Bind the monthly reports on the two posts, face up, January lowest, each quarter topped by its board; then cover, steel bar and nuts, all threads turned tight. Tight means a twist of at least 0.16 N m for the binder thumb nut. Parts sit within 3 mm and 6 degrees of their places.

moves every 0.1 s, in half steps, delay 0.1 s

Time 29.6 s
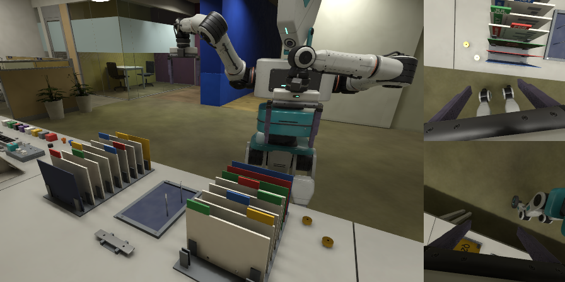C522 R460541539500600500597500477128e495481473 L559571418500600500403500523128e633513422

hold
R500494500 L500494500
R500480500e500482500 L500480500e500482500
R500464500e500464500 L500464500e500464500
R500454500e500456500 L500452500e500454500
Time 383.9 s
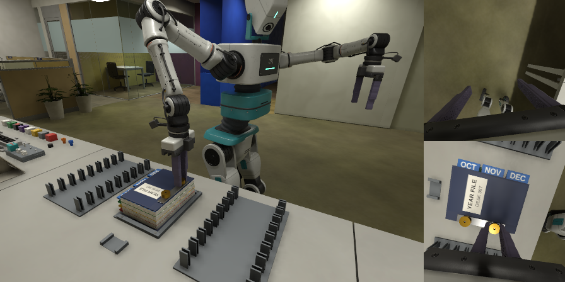C522 R469606412500600500549500587027e448476447 L666556500500600500486500401128e654502573

R500504500500610500500e511494490
R500504500500610500500
R500504500500610500500
R500504500500610500500
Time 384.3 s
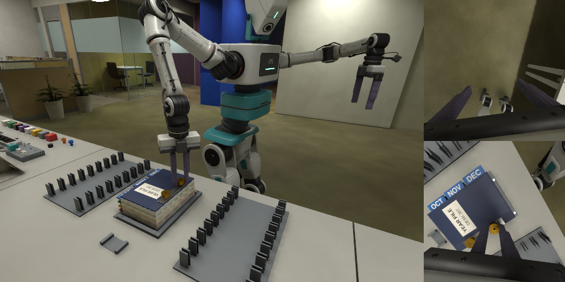C522 R469606412500600500597500524027e450474445 L666556500500600500486500401128e654502573

R500504500499610498500
R500504500499610498500
R500504500502610499500
R500504500502610499500e532488474
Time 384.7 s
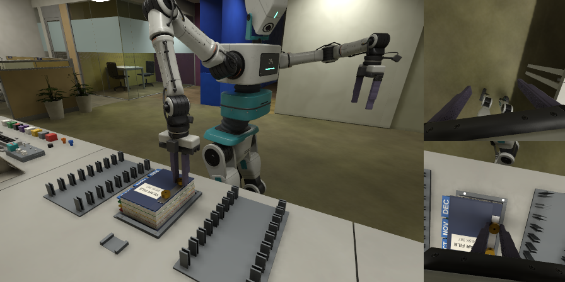C522 R469607412500600500584500446027e455472442 L666556500500600500486500401128e654502573

R500504500499610498500
R500504500500610500500
R500504500500610500500
R500504500499610498500
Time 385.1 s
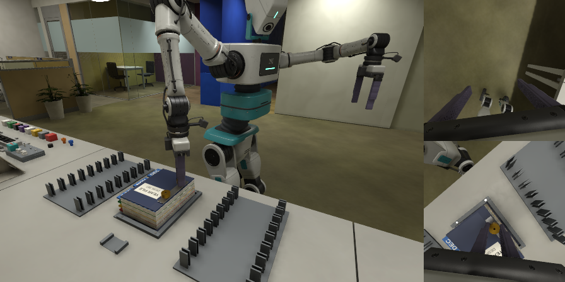C522 R469607412500600500518500402027e462469437 L666556500500600500486500401128e654502573

R500504500500610500500
R500504500500610500500
R500504500500610500500
R500504500500602500500
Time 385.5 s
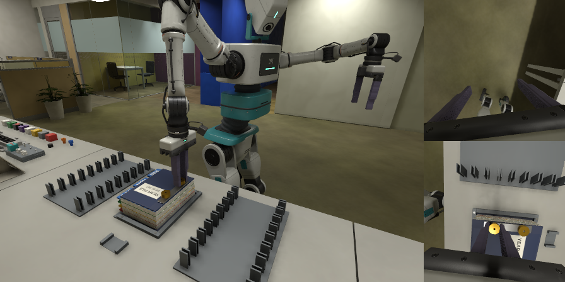C522 R469607412500600500440500420027e469467433 L666556500500600500486500401128e654502573

R500504500500564500500
R500504500500524500500
hold
hold
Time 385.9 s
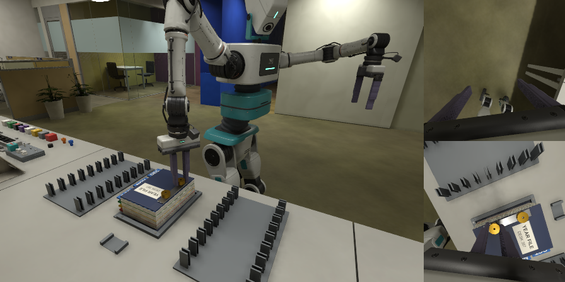C522 R469607412500600500414500448027e472466431 L666556500500600500486500401128e654502573

R500500500
hold
hold
hold
R500500500500500500511
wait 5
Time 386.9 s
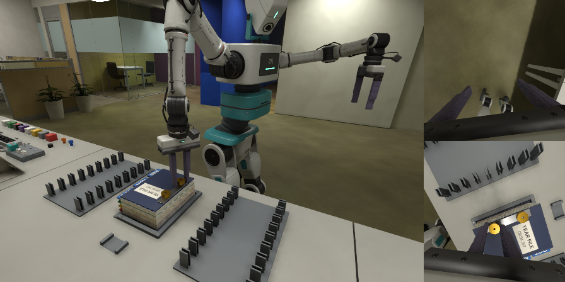C522 R469607412500600500414500448038e472466431 L666556500500600500486500401128e654502573

R500502500500484500500
R500504500500444500500
R500504500500412500500
R500502500500400500500
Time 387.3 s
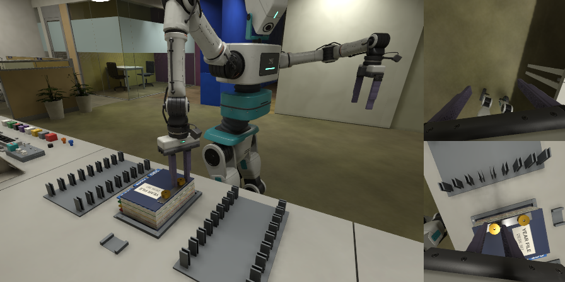C522 R469607412500600500420500440038e471467432 L666556500500600500486500401128e654502573

R500500500500398500500
R500500500500398500500
R500500500500398500500
R500500500500398500500
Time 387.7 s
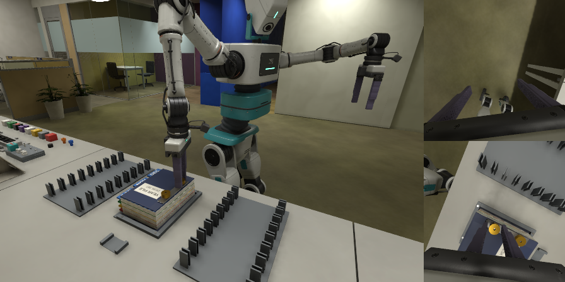C522 R469607412500600500493500400038e465468435 L666556500500600500486500401128e654502573

R500500500500398500500
R500500500500398500500
R500500500500398500500
R500500500500398500500
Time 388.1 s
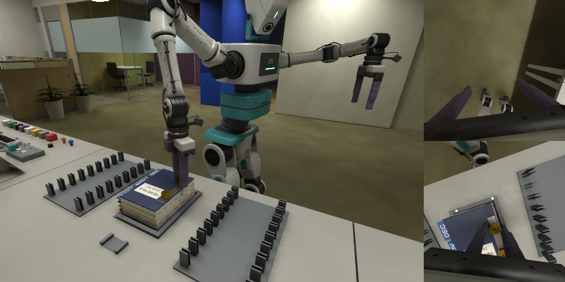C522 R469607412500600500565500424038e457471440 L666556500500600500486500401128e654502573

R500500500501398502500
R499498498498398501500
R500500500500398500500
R500500500500398500500
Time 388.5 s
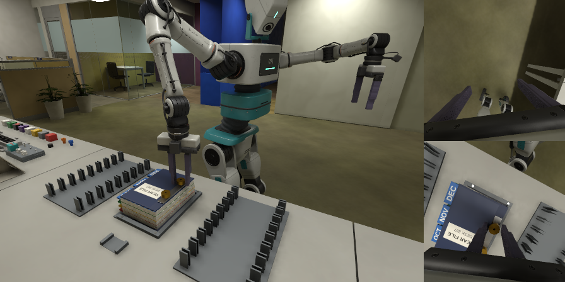C522 R469607412500600500600500491038e451474444 L666556500500600500486500401128e654502573

R500500500500398500500
R500498500498398501500
R500500500498398501500
R498500501501398502500
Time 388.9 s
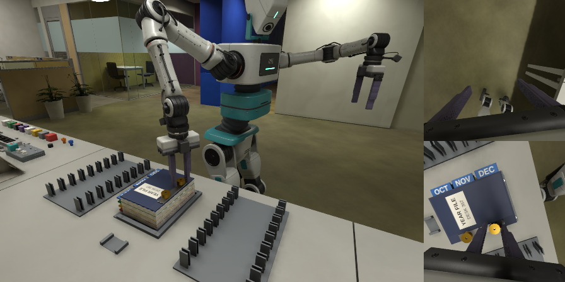C522 R469607412500600500578500563038e447477447 L666556500500600500486500401128e654502573

R500500500500396500500
R500500500500396500500
R500500500500398500500
R500500500500398500500
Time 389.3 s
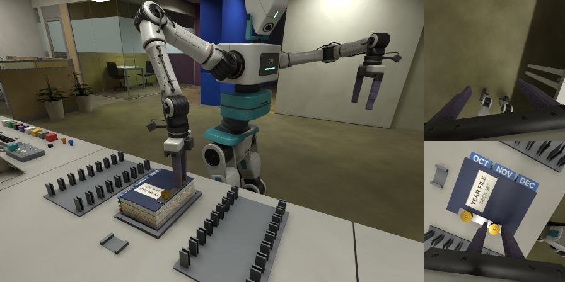C522 R469607412500600500511500599038e445479449 L666556500500600500486500401128e654502573

R500500500498398501500
R500498500498398501500
R500500500500412500500
R500500500500452500500
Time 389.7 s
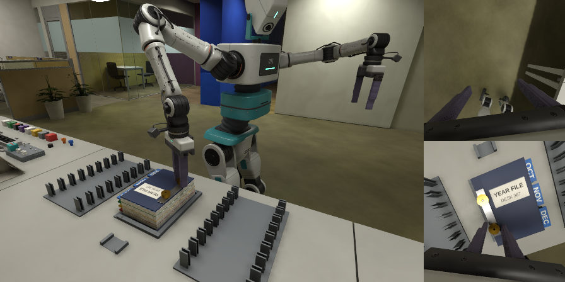C522 R469607412500600500439500579038e444480450 L666556500500600500486500401128e654502573

hold
R500500500
R500500500500500500491
hold
hold
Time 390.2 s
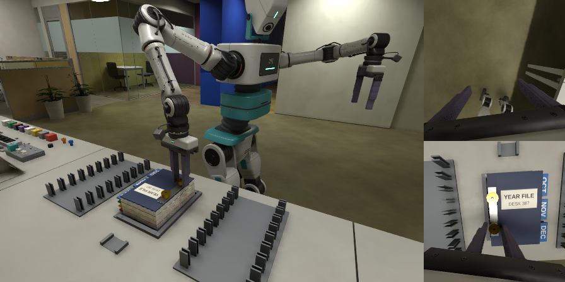C522 R469607412500600500423500564038e443480451 L666556500500600500486500401128e654502573

hold
hold
R500500500500500500491
hold
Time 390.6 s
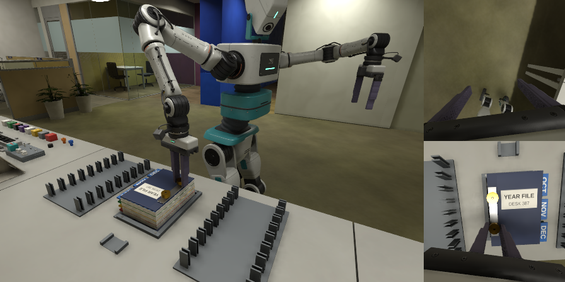C522 R469607412500600500423500564029e443480451 L666556500500600500486500401128e654502573

hold
R500500500500518500500
R500500500500558500500
R500500500500592500500
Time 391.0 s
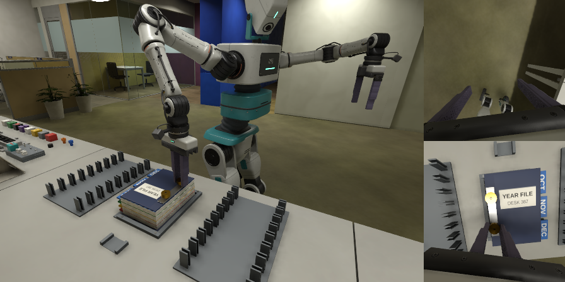C522 R469607412500600500431500572029e443480451 L666556500500600500486500401128e654502573

R500500500502606499500
R500500500502608499500
R500500500500608500500e506494495
R500500500500608500500
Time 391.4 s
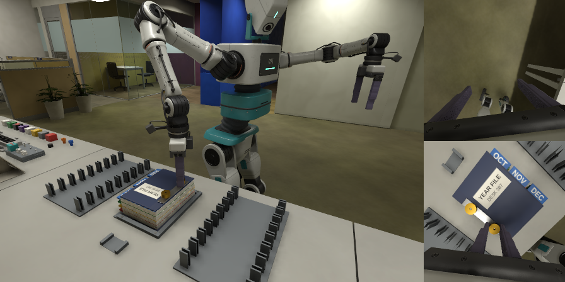C522 R469607412500600500502500600029e445478449 L666556500500600500486500401128e654502573

R500500500500608500500
R500500500500608500500
R500500500502608499500
R500500500502608499500
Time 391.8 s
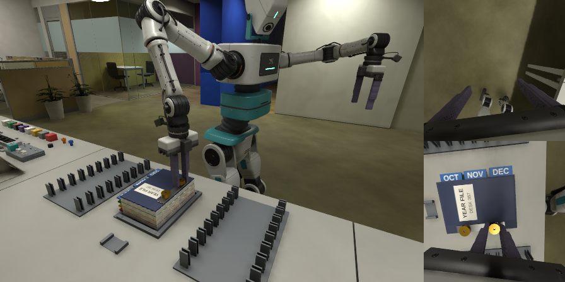C522 R469607412500600500574500567029e448476447 L666556500500600500486500401128e654502573

R500500500500608500500
R500500500500608500500
R500500500500608500500
R500500500500606500500
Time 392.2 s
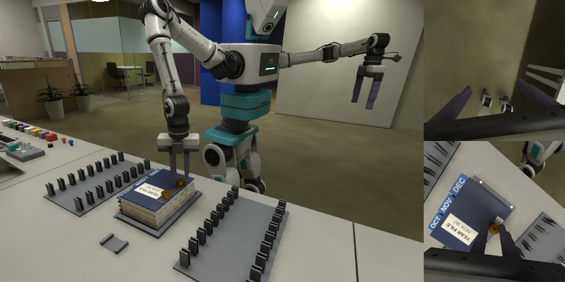C522 R469607412500600500600500492029e451474444 L666556500500600500486500401128e654502573

R500500500499606498500
R500502500499608498500
R500502500500608500500
R500502500500608500500
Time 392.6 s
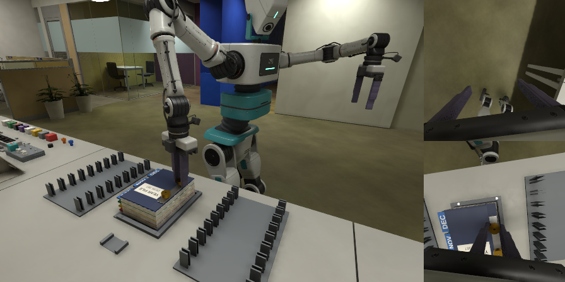C522 R469607412500600500571500429029e456471440 L666556500500600500486500401128e654502573

R500502500499608498500
R500502500499608498500
R500502500500606500500
R500502500500606500500
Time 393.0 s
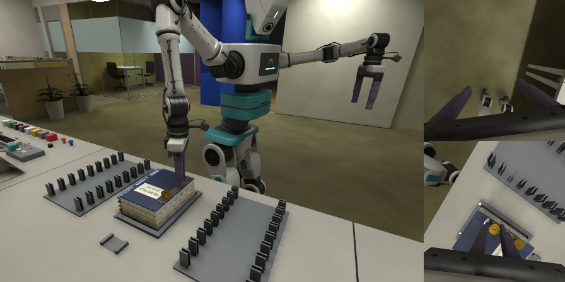C522 R469607412500600500487500401029e463469436 L666556500500600500486500401128e654502573

R500502500500608500500
R500502500500608500500
R500502500500606500500
R500502500500590500500
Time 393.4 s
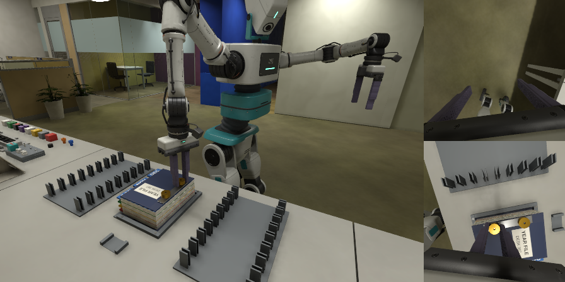C522 R469607412500600500419500441029e469467432 L666556500500600500486500401128e654502573

R500502500500550500500
hold
hold
R500502500500498500510
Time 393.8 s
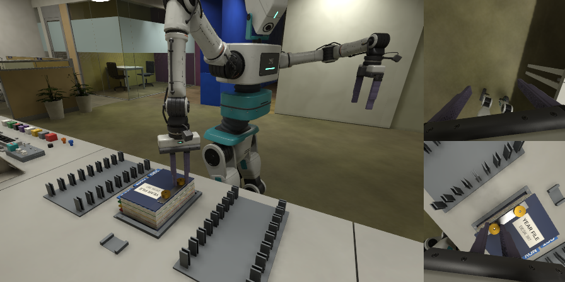C522 R469607412500600500405500470029e472467431 L666556500500600500486500401128e654502573

R500502500500498500509
hold
hold
R500500500500496500500
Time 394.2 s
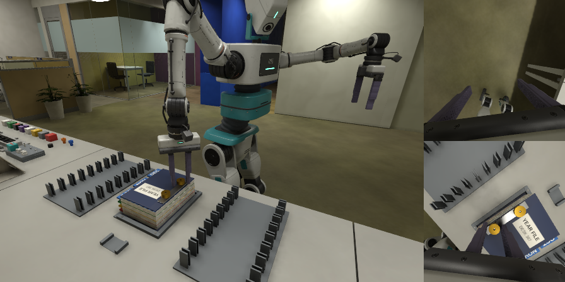C522 R469607412500600500405500469039e472467431 L666556500500600500486500401128e654502573

R500500500500464500500
R500500500500422500500
R500500500500400500500
R500500500500396500500
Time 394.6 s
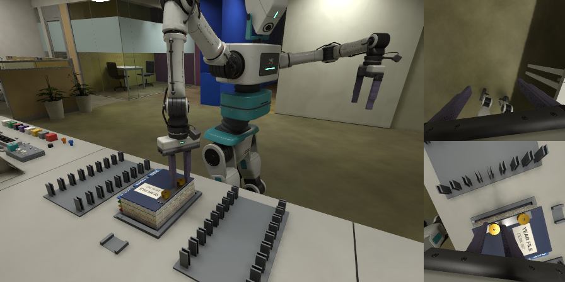C522 R469607412500600500423500436038e470467432 L666556500500600500486500401128e654502573

R500500500500396500500
R500500500500396500500e473506517
R500500500500396500500
R500500500500396500500
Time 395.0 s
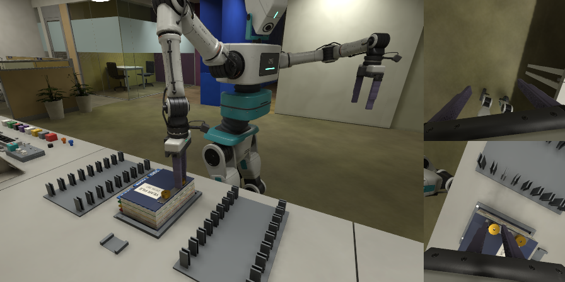C522 R469607412500600500492500400038e464468435 L666556500500600500486500401128e654502573

R500500500500396500500
R498500501501396502500
R500500500500396500500
R502500499500396500500
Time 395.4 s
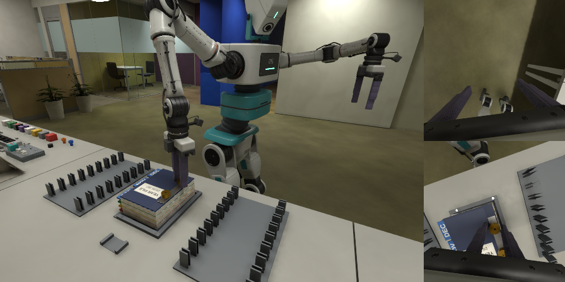C522 R469607412500600500565500424038e457471440 L666556500500600500486500401128e654502573

R500500500500396500500
R500500500500396500500
R500500500498396501500
R500500500498396501500
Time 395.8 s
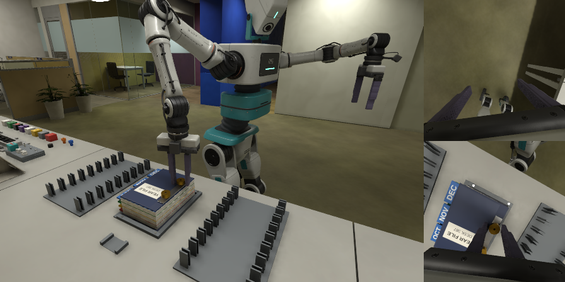C522 R469607412500600500600500493038e451474444 L666556500500600500486500401128e654502573

R498498501501396502500
R499498498501396502500
R500500500500394500500
R500502500500394500500
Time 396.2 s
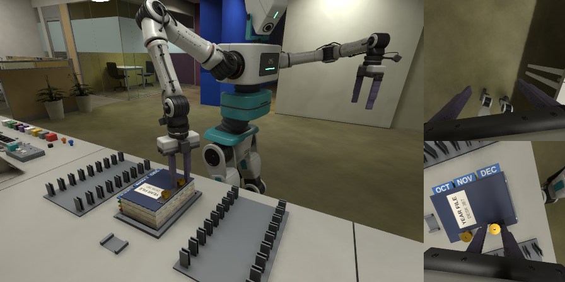C522 R469607412500600500575500566038e448477447 L666556500500600500486500401128e654502573

R500500500500396500500
R500500500500396500500
R500500500500394500500
R500500500500394500500
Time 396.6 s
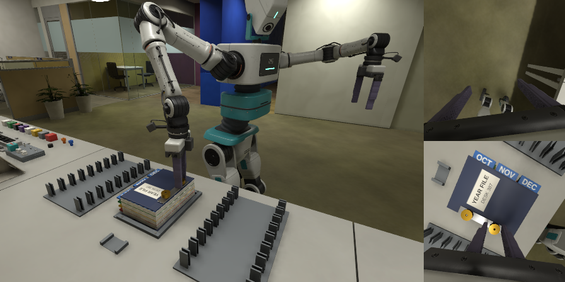C522 R469607412500600500506500600038e445479449 L666556500500600500486500401128e654502573

R500500500498396501500
R500500500498398501500
R500500500500430500500
R500500500500472500500
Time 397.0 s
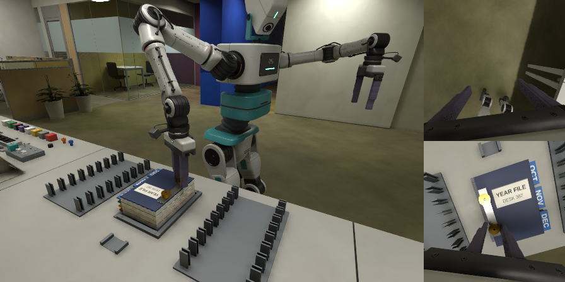C522 R469607412500600500436500577038e444480450 L666556500500600500486500401128e654502573

hold
R500500500500500500491
hold
hold
hold
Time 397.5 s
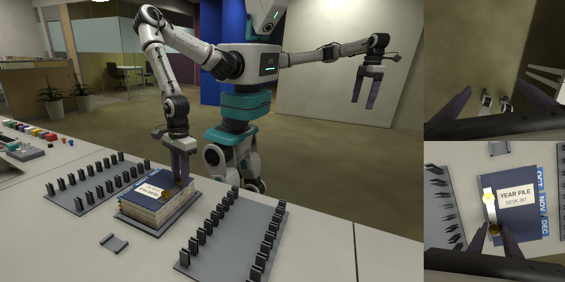C522 R469607412500600500432500573037e443480450 L666556500500600500486500401128e654502573

R500500500500502500491
hold
R500500500500502500500
R500500500500536500500
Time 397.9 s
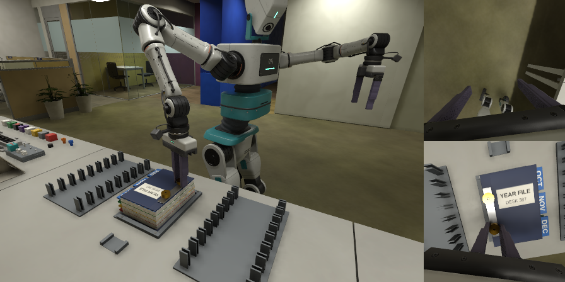C522 R469607412500600500432500574027e443480450 L666556500500600500486500401128e654502573

R500500500500580500491
R500500500500602500500
R500500500500606500500
R500500500500608500500
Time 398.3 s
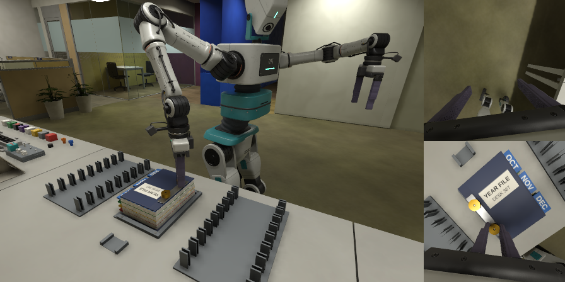C522 R469607412500600500484500599027e445479449 L666556500500600500486500401128e654502573

R500500500499608498500e505496496
R500500500499608498500
R500500500500608500500
R500500500500608500500
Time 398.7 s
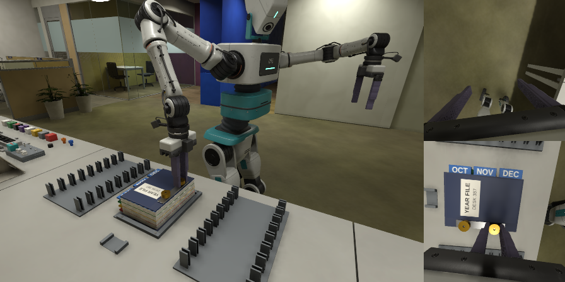C522 R469607412500600500561500579027e446478448 L666556500500600500486500401128e655502573

R500500500499608498500
R500500500499608498500
R500500500500608500500
R499500498500608500500
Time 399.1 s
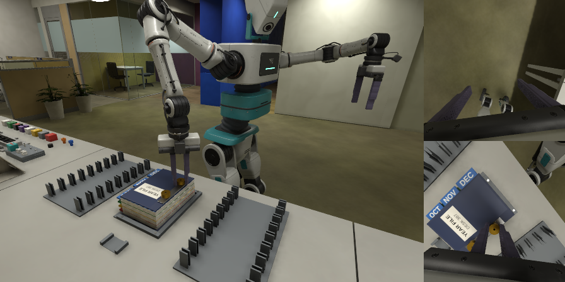C522 R469607412500600500599500510027e450475445 L666556500500600500486500401128e655502573

R499500498499608498500
R499500498499606498500
R499500498499606498500
R499500498499608498500
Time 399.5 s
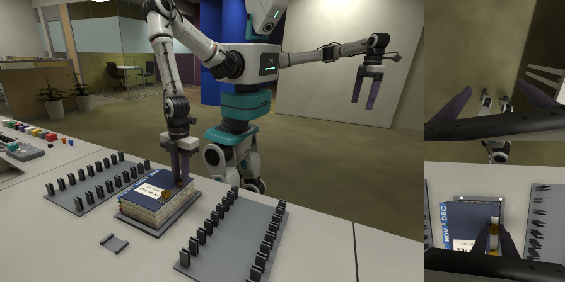C522 R469607412500600500576500436027e454473442 L666556500500600500486500401128e655502573

R500500500499608498500
R500500500500608500500
R500500500500608500500
R500500500500608500500
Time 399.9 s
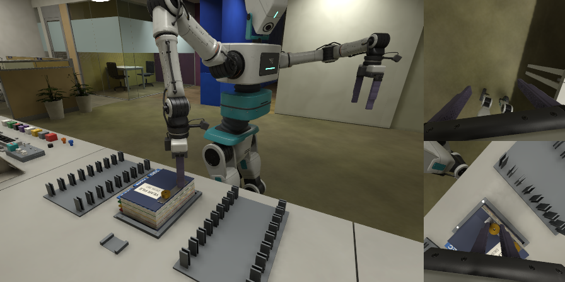C522 R469607412500600500506500400027e460470438 L666556500500600500486500401128e655502573

R498500501500608500500
R498502501500606500500
R498502501500606500500
R500502500500608500500
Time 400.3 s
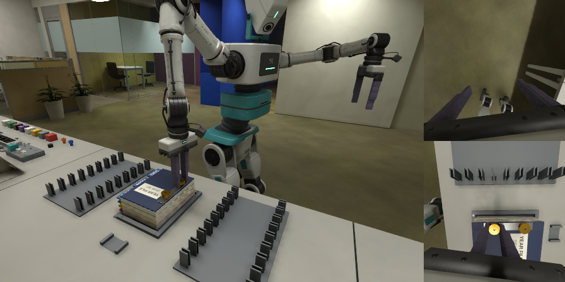C522 R469607412500600500431500427027e467468433 L666556500500600500486500401128e654502573

R500502500500604500500
R500502500500570500500
R498502501500528500500
hold
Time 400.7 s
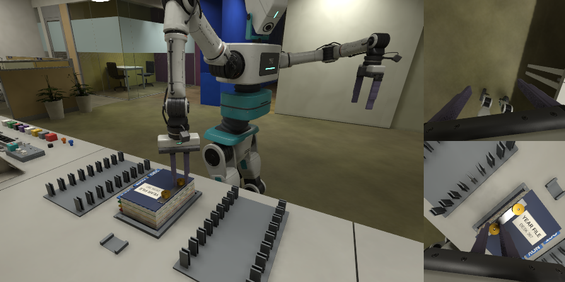C522 R469607412500600500402500481027e472467431 L666556500500600500486500401128e654502573

hold
R500502500500498500511
hold
hold
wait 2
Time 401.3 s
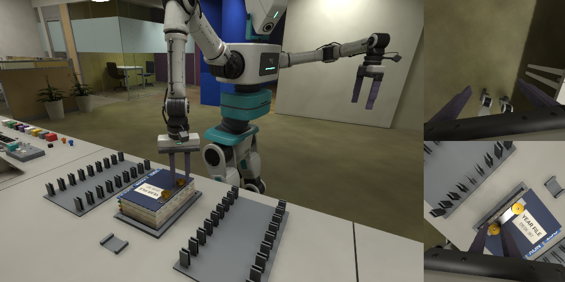C522 R469608412500600500402500482038e472467430 L666556500500600500486500401128e654502573

hold
R500498500500482500500
R500500500500442500500
R500500500500408500500
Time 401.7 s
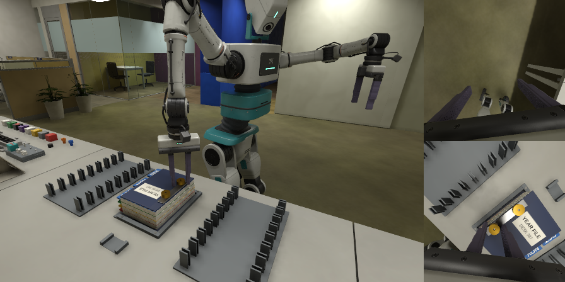C522 R469607412500600500404500470038e471467431 L666556500500600500486500401128e655502573

R501500502500394500500
R501500502500392500500
R500500500500394500500e475506516
R500500500500394500500
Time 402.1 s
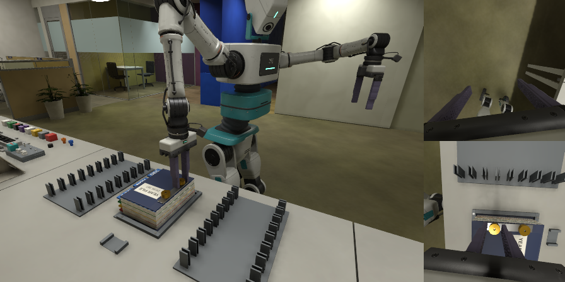C522 R469608412500600500454500411038e466468434 L666556500500600500486500401128e655502573

R500500500500394500500
R500500500500394500500
R500500500500394500500
R500500500500394500500
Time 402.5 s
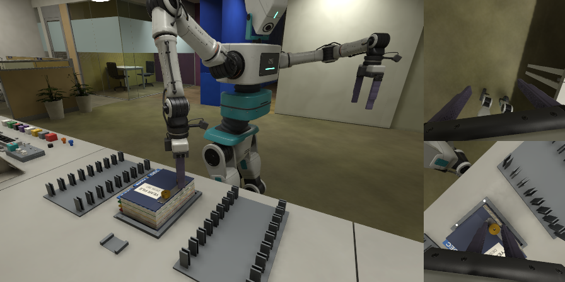C522 R469607412500600500532500405038e459470438 L666556500500600500486500401128e654502573

R498500501500394500500
R498500501500394500500
R500500500498392501500
R500500500499392503500
